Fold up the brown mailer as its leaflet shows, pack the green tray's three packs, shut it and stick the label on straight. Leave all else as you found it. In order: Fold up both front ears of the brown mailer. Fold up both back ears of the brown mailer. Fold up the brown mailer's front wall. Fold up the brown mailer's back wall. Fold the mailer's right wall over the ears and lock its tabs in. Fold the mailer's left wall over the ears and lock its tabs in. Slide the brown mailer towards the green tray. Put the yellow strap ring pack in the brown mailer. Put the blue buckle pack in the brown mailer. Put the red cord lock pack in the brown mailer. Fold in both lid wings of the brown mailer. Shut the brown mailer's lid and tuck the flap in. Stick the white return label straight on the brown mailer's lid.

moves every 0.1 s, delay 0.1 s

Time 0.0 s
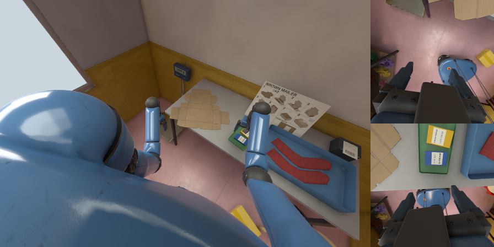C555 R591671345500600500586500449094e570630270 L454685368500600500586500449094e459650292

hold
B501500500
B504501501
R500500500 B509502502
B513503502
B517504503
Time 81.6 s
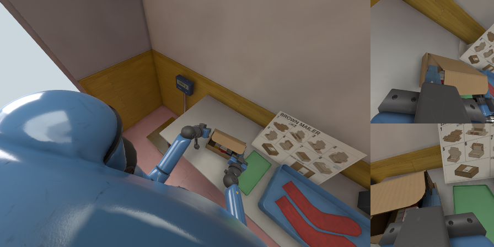C555 R590686323555524580581506442002e552653199 L542672354563566540573466442000e458654264

L541503519468516503500
L542509516472514503500
L539512512478511503500
L532516504483508502500
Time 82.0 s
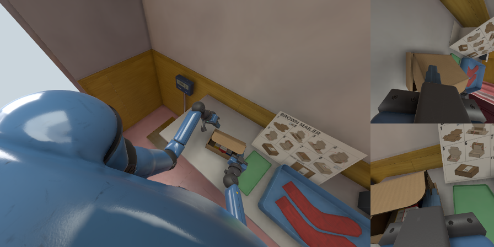C555 R590686322555525580581506442002e551653198 L558674360564577494563443446000e477648295

L519521493489505501500
L508523486495502501500
L502518486
R500499499500500500520 L499511491500500500500
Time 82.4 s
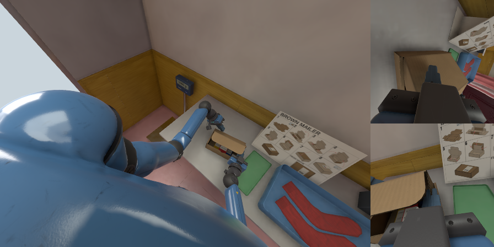C555 R590686323555524580581506442002e552653198 L566682358562576478560437451000e485642305

R501499499 L499505496
R502499499
R502499498
R500500494
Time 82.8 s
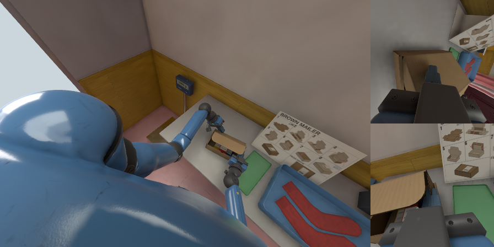C555 R591686322555525580582506442008e552653198 L566683357562575478560437451000e485643303

R495502490
R491502484
R489502478
R489496473498499502478
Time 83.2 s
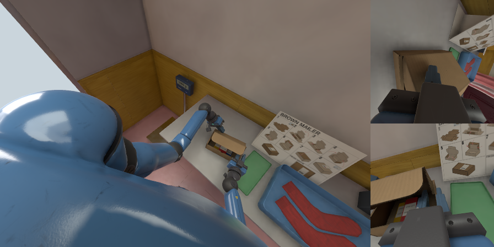C555 R588687316555525580581506442022e552652194 L566683357562575478560437451000e485643303

R491483469494497505500
R490477474491494508500 L499504498
R487482487489493511500 L499505497
R484489498489492512500 L498506497
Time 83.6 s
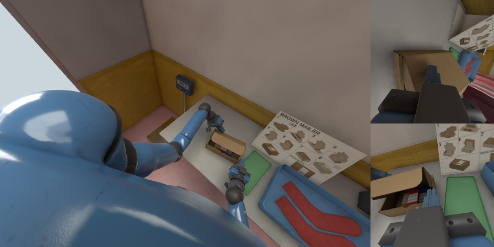C555 R583680305547538580584508446000e551648180 L566684357562575478560437451000e485643303

R482492502488492511500 L498506497
R478493504487491512500 L498507497
R465498514485489515500 L498509495
R454504524483488516500 L497511494
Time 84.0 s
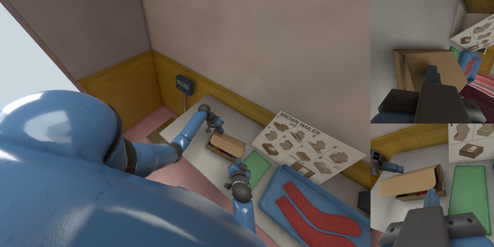C555 R574677306528559575588515455000e550649181 L565685356562575478560437451000e484643302

R453508528485490514500 L497511495
R458511526488492511500 L498508497
R467510521491494509500
R477509516493496507500
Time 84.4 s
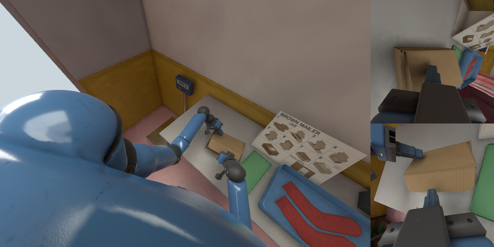C555 R555680317505577564590524464000e553653200 L564688354562575478560436451000e483644300

R491515512495498504500
R502521510495499503500
R507519511493500504500
R508512512491500506500
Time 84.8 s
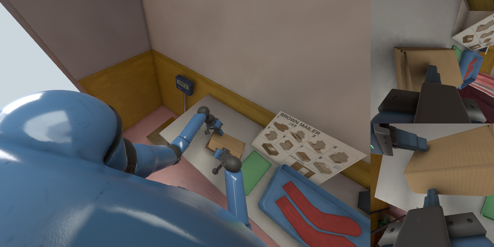C555 R552687322498582557590526465000e553654209 L564688354562575478560437451000e483644301

R508507514492500505500
R508504514493500504500
R506501509
hold
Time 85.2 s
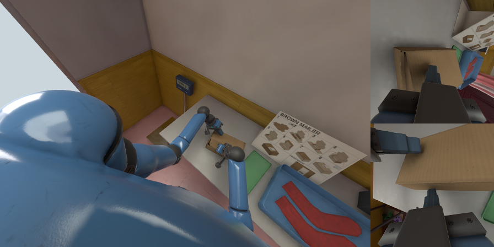C555 R555690327492588546588529462000e553654221 L564688354562575478560437451000e483644301

R501499501500501500500
hold
hold
R502500503
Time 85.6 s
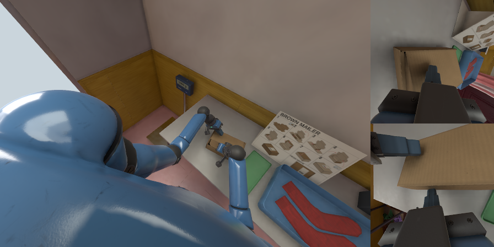C555 R555690327492588546587529461000e554653222 L564688354562575479560437451000e483644301

R503500505
R503500506 L499502498
R504500506
hold
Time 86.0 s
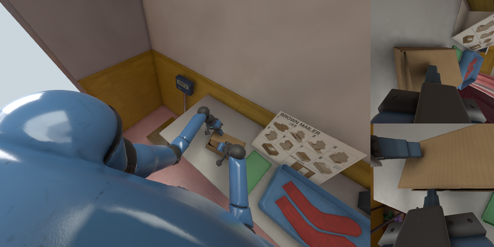C555 R556690329491588546587529461000e554653223 L564688354562575479560437451000e483644300

hold
hold
R502502500 L499504498
R502506499 L499506498
R500511497 L499508497
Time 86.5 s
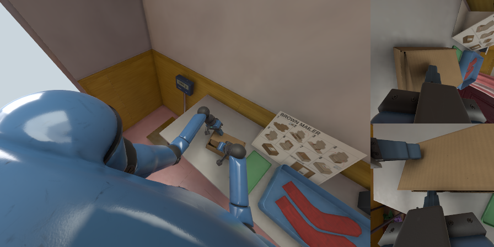C555 R556691329491588546587529461000e554653224 L564688354562575479560437451000e483644300

R499512496 L499510497
R498505491 L499512497
R499495487 L499512498
R505491486500500499500 L499511498
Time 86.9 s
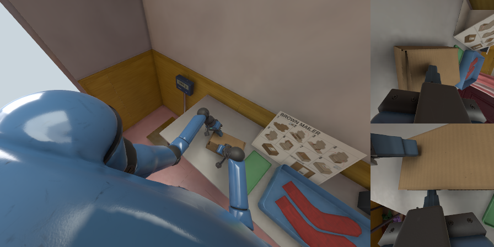C555 R556694326492588546587529461000e554654221 L564691353562575478560437451000e483645300

R513490486500501497500 L500511499
R521488482500502496500 L500512499
R527484478499502495500 L500511500
R530481475499502495500
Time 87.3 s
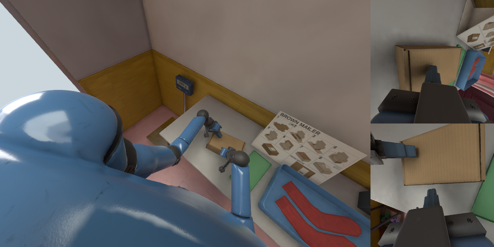C555 R561689319495588546588526460000e553654215 L564695353562575478560437451000e483645300

R530481475499502495500 L500502500
R526485479499502495500 L500492500
R520488484499502496500 L500481500502499501500
R514492488499501497500 L498475500508498502500
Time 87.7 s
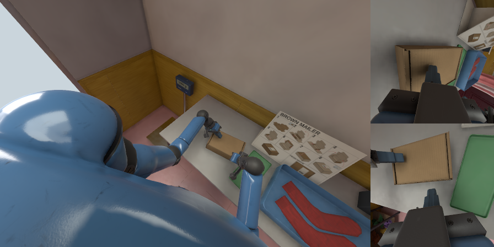C555 R573682309503589546588519457000e552654209 L563694353562575478560437451000e482645300

R509494493 L494477499513498503500
R504496496500501499500 L494483499512498503500
L496490500509499502500
hold
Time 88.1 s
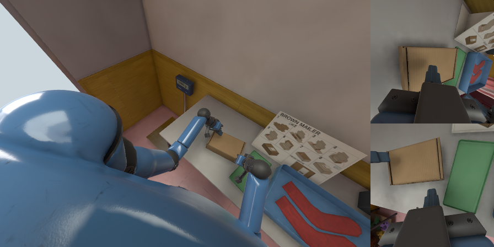C555 R577679305506589545588516456000e552654207 L562685353559580492564447444000e480648294

R500501501 L500499501501499500500
hold
L500500500500500500500
B500499501
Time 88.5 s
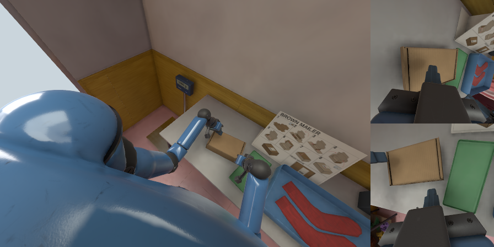C555 R577679305507589545588516455000e551654207 L561684352559581495565450443000e479648292

B503491507
B510478519
B517464531
B521455538
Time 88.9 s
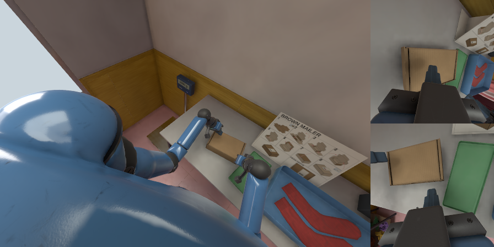C555 R578678305507589545588515455000e554654207 L563683353559580495564449442000e482648292

B522452540
B520457537
B515467529
B508482517
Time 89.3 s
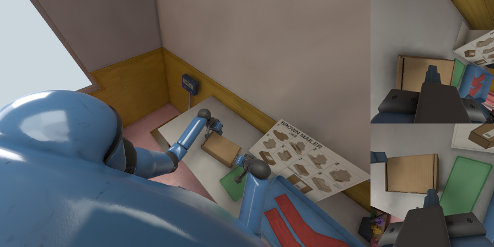C555 R576679306506589545588517455000e549654208 L560684353558581495565450442000e477648293

hold
hold
hold
hold
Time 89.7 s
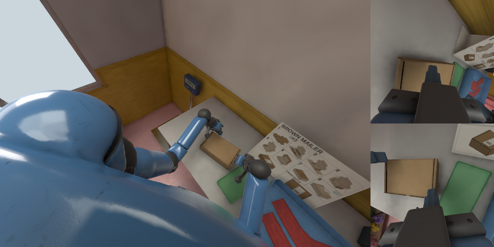C555 R577679305506589545588516455000e551654207 L561684353559581495564450442000e479648292

hold
hold
hold
hold
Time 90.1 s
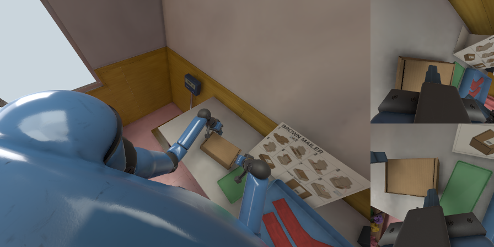C555 R577679305506589545588516455000e551654207 L561684353559581495565450442000e479648292

hold
hold
R509500492501503501526 L500500499501502500500
R520500483503507502500 L501500499503505500500
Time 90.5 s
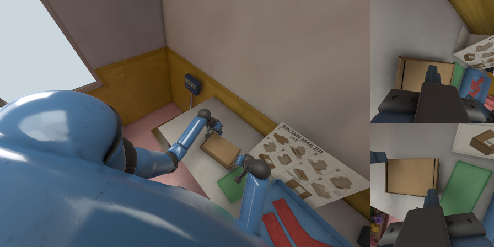C555 R577679305507589545588516455000e552654207 L562684353559581495564450442000e480648292

R530500473505512503500 L500500499505507500500
R538500466506515505500 L499499498506509500500
R543500462506517506500 L498499498506510501500
R545500460506518506500 L499499498506511501500
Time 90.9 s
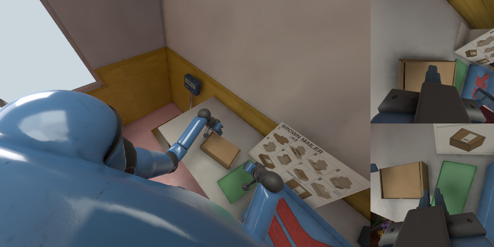C555 R589679294509587549579524443023e546653200 L561684352558581494558454433000e479648292

R546501459504518508500 L499500499506512500500
R547501459501519510500 L500500499507511500500
R548500459499519510500 L500500499507511500500
R548501459500519510500 L499500498507511500500
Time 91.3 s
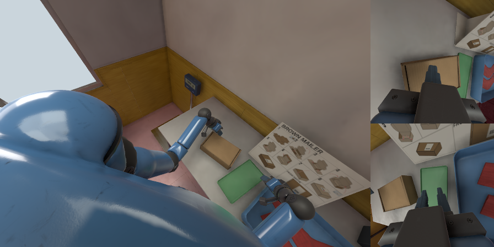C555 R609679277512585552557536426026e540653202 L561684352557582493546461420000e480648293

R547501458503520509500 L499500499507511501500
R547500458507520507500 L499500498507511501500
R548500458509519502500 L499499498506511500500
R548500457509519498500 L499499498506512500500
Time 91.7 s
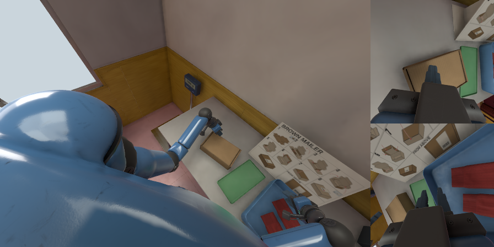C555 R630679258516584552528547416026e546654210 L560684351555583492531471410000e480648293

R547500457510519496500 L499499499507512500500
R547501458510519497500 L499500499507511500500
R548501458509519499500 L499500498507511501500
R549500457509519501500 L499500498507511501500
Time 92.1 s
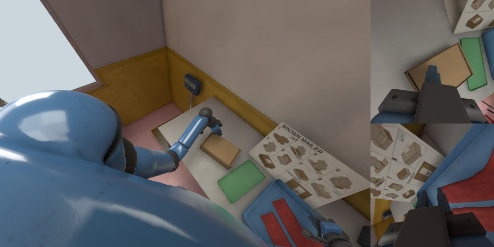C555 R650680240534574558506560420026e553654211 L560684350553584491515480403000e481648293

R548500457508519504500 L499499499506511500500
R547501457507518505500 L499500499506511500500
R548500457507518505500 L499500499507511500500
R547500457507518505500 L499500498506510500500
